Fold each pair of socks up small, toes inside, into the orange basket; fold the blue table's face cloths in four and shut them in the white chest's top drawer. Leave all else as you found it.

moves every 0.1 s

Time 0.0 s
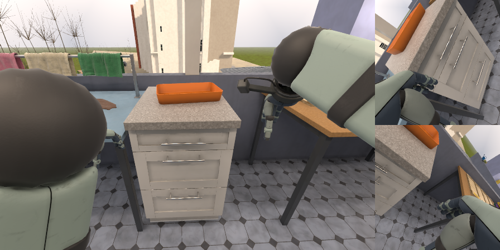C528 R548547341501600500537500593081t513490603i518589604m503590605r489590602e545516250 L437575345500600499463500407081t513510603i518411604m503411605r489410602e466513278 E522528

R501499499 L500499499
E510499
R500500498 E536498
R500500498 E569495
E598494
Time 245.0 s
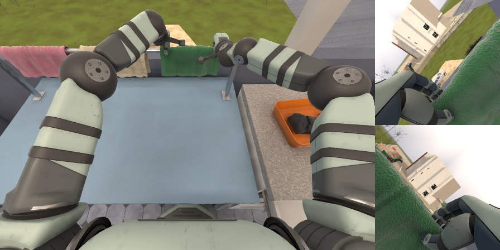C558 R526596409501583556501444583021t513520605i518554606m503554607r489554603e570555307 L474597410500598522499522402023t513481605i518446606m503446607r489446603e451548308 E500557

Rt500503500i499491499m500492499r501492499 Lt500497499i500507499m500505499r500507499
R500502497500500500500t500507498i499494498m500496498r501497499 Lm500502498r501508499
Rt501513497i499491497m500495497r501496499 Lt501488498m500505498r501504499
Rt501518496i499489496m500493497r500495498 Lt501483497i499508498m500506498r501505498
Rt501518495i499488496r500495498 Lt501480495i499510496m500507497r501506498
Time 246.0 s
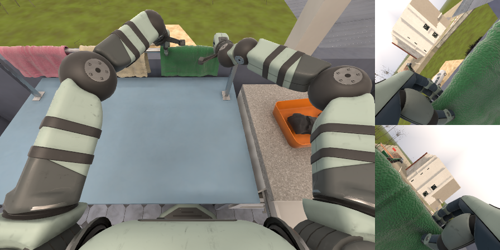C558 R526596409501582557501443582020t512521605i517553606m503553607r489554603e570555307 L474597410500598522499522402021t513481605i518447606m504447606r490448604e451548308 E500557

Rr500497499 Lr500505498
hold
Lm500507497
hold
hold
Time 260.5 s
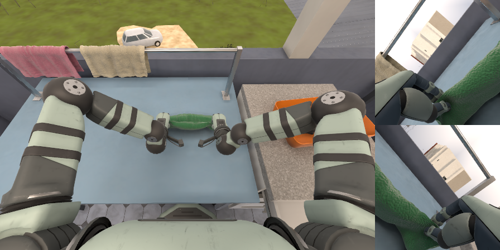C558 R527651350500589545501455589000t515531604i518544606m507544605r490538600e580569305 L473651351501589545499545411001t514469604i518454606m504457606r490464600e430564311 E500557

R499511481503500500500 L499512481503500500500
R500511480503500499500 L500511480503500500500
R500509481503500499500 L500510480503500500500
R500509481503500500500 L500509481503500500500
R499509481503500500500 L500508481503500500500
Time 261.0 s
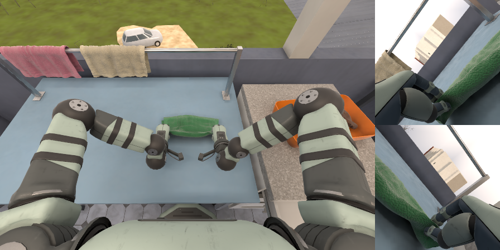C558 R527656341501587549501451587000t515531604i518544606m507544605r490538600e572570309 L472657342501587549499549413001t514469604i518454606m504456606r490464600e424580310 E500557

R499508481503500500500 L500508481503500500500
R500507482503500500500 L500507481503500500500
R500507482503500500500 L501507482503500500500
R500506483503500500500 L500506483503500499500
R500506484502500500500 L500506483503500499500
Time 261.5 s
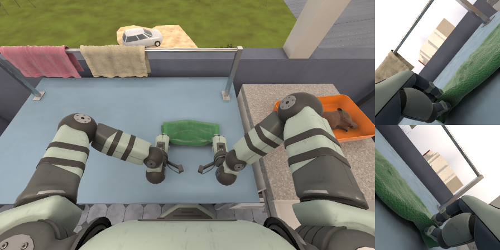C558 R527660332501584554501446584000t515531604i518544606m507544605r490538600e565576310 L472661333501584554499554416001t514469604i518454606m504456606r490464600e421591307 E500557

R500505485502500500500 L500504484503500500500
R500504485502500500500 L500504485
R500503487502500500500 L500503487501500500500
R500502489 L500502489501500500500
R500501493501500500500 L500501493
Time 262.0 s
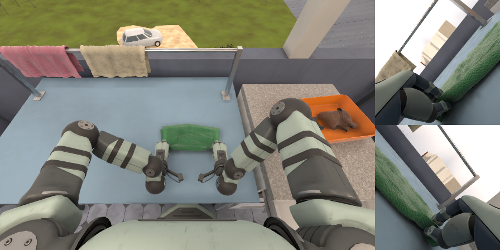C558 R527662326501583556501444583000t515531604i518544606m507544605r490538600e562581311 L472663327501583556499556417001t514469604i518454606m504456606r490464600e421597305 E500557

hold
hold
hold
hold
hold
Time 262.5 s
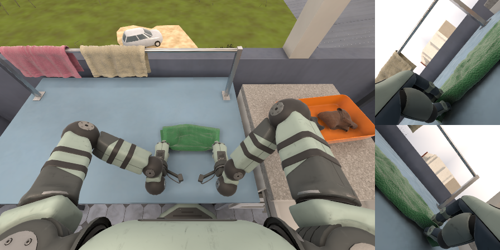C558 R527662326501583556501444583000t515531604i518544606m507544605r490538600e562581311 L472663327501583556499556417001t514469604i518454606m504456606r490464600e421597304 E500557

hold
R500500499
hold
hold
hold
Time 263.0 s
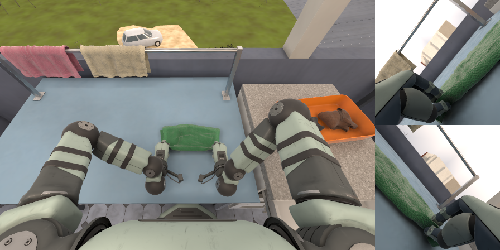C558 R527662326501583556501444583000t515531604i518544606m507544605r490538600e562581311 L472663327501583556499556417001t514469604i518454606m504456606r490464600e421597304 E500557

R500498499t503532482i498479489m497490494r500501501 L500499498t504466481i498523488m500511493r500499500
R500497499t500517493i499492496m497498497r499508502 L500498497t501482492i499510495m499502497r499491502
R500497498t499498499i500509500m498508499r500513502 L500497497t499502499i500495499m499491499r499485502
R500497497t498490501i500512500m499512500r500514501 L500497496t499509500i500490499m499488499r500485502
R500498496t498488501i500511498m499512500 L500498495t498511501i499490499m500489500r501491500
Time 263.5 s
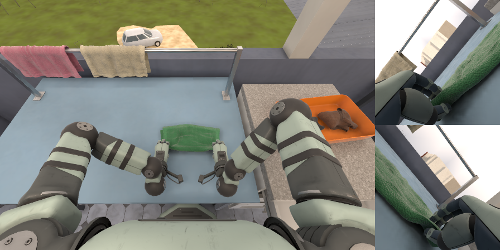C558 R527661325501583556501444583014t513527604i518553606m504553605r490551602e562581311 L472662325501583556499556417013t513473604i518447605m503446605r489449602e420597304 E500557

R500498496i500507499r500508500 L500498495t499509501r500492500
R500498494t500497501i500502500m500502501 L500498495t500504501i500498500m500498501r500495500
R500498494 L500498494t500501500m500501500
R500499494t500501500m500499500 L500498493t500499500m500501500
R500499494 L500498494
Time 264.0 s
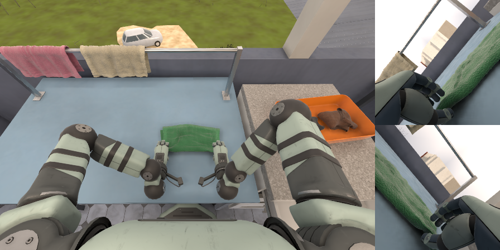C558 R527661323501583556501444583023t513522605i518557605m503557605r490557602e562582310 L472661323501583556499556417023t513478605i518443605m503443605r489443602e419599303 E500557

R500498494 L500498495
R500497494499500500500 L500498495
R500497494 L500497494499499500500
R500497495499500500500 L500497494
R501496495499500500500 L499496495499500500500
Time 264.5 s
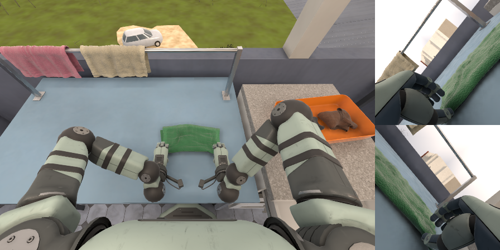C558 R527660320501583555501445583022t513522604i518557605m503557605r490557602e563582310 L472660320500583555499555417022t513478605i518443605m503443605r489443602e417600302 E500557

R501496496499500500500 L499496496499500500500e495502497
R501496496499500500500 L500496496499500500500
R500496496499500500500 L500496496499500500500
R500496496499500500500 L500496496499500500500
R500497496 L500497496
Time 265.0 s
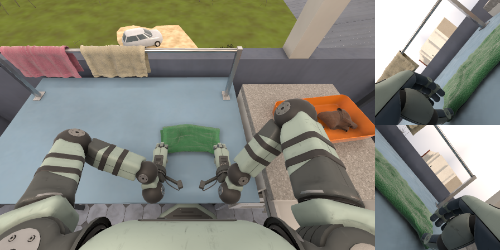C558 R527658318501585553501447585022t513522604i518557605m503557605r490557602e565581310 L472658319500585553499553415022t513478605i518443605m503443605r489443602e414601300 E500557

R501497497499500500500 L499497496499500500500
R501497498 L499497497
hold
hold
hold
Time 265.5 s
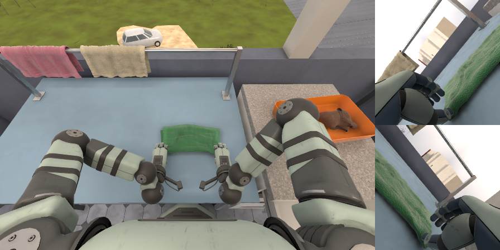C558 R527657318501585553501447585022t513522604i518557605m503557605r490557602e566580310 L472658318500585553499553415022t513478605i518443605m503443605r489443602e413601300 E500557

Le502493504
Le508484511
L501499499e513477515
Le517475516
Le519475515
